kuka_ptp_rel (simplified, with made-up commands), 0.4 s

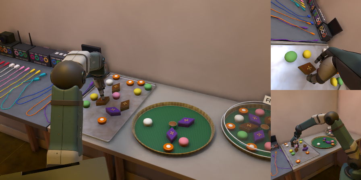R joints 18 26 90 33 -15, 639 -182 56, -14 -12 -98, 99 -10 -12, 30, tips 15 16 125, 15 78 125, 7 43 74. Torso joints 477. Base. Camera -579 -85 849, 82 -17 -54, -22 -97 -3

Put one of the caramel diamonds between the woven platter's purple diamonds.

PTP_REL {A1 -0.05, A2 0.31, A3 0.11, A4 -0.42, A5 -0.14}
GRIP(29.7)
